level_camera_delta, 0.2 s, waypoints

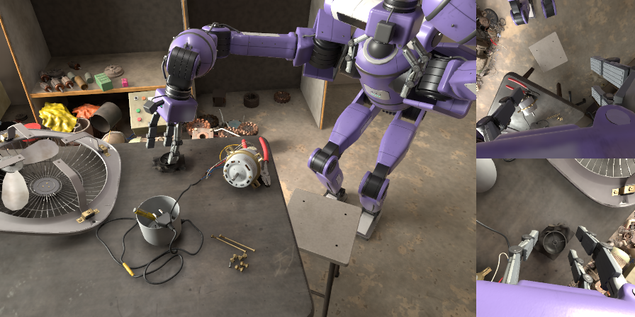R -201 652 762, -27 95 -18, -56 0 83, 72. L 320 427 741, 0 100 0, 78 0 -62, 128. Camera 1433, 0 67 74, 100 0 0

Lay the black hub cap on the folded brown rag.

R507468501500500500500 L500500500
